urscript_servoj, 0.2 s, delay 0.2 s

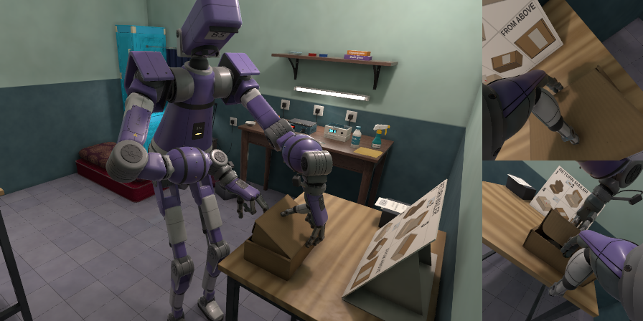R joints 71 36 -99 122 -3 -70 84, 399 -1 875, 22 9 -97, 91 35 24, 79, tips 15 0 125, 24 94 125, 6 94 126, -10 40 66. L joints 74 2 -41 50 32 -94 45, 558 42 897, -53 -16 -83, -79 -24 56, 96, tips 15 13 122, 23 -102 125, 6 -105 126, -10 -40 66. Torso joints 493. Base. Camera 1042 -592 1429, -72 59 -38, 62 78 5
servoj([1.2345, 0.6244, -1.7262, 2.1301, -0.0535, -1.2195, 1.4671]) # right
rq_move(44) # right
set_thumb([0.015, 0.000, 0.125]) # right
set_index([0.024, 0.094, 0.125]) # right
set_middle([0.006, 0.094, 0.126]) # right
set_ring([-0.010, 0.040, 0.066]) # right
servoj([1.2872, 0.0388, -0.7092, 0.8690, 0.5596, -1.6440, 0.7845]) # left
rq_move(0) # left
set_thumb([0.015, 0.013, 0.122]) # left
set_index([0.023, -0.102, 0.125]) # left
set_middle([0.006, -0.105, 0.126]) # left
set_ring([-0.010, -0.040, 0.066]) # left
set_torso([0.493])
set_base([0.000, 0.000, 0.0000])

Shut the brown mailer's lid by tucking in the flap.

servoj([1.2333, 0.6263, -1.7251, 2.1358, -0.0527, -1.2241, 1.4665]) # right
rq_move(39) # right
set_index([0.024, 0.094, 0.126]) # right
set_middle([0.007, 0.097, 0.125]) # right
servoj([1.1689, 0.1075, -0.7611, 1.1458, 0.4540, -1.6267, 0.8996]) # left
rq_move(25) # left
set_thumb([0.015, 0.012, 0.123]) # left
set_index([0.023, -0.092, 0.127]) # left
set_ring([-0.010, -0.040, 0.065]) # left
set_base([0.000, 0.000, -0.0001])
